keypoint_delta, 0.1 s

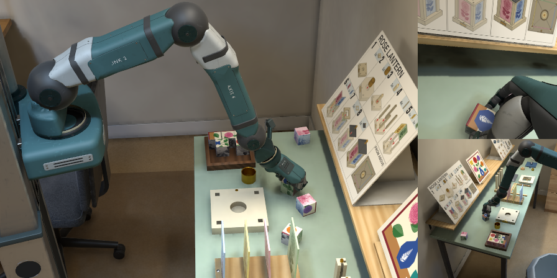R 186 1095 1226, 5 89 44, 84 21 -51, 24, tips 16 19 124, 15 73 125, 7 43 73. Base. Camera 1129, -2 60 80, 100 4 0

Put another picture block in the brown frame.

R505499504502508485478502502t500504499i501496499m500500497
